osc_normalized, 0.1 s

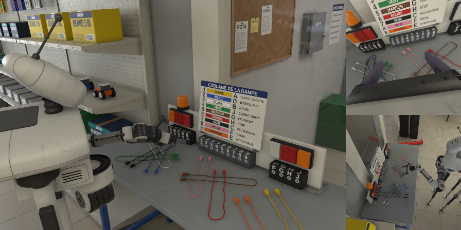R 657 313 212, 82 33 -46, 38 -93 0, 110. Base. Camera 204 -857 800, 34 87 -35, 92 -38 -6

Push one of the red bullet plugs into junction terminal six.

[0.100, -0.050, -0.084, -0.045, 0.087, 0.098, -0.42, 0.000, 0.000, 0.000]
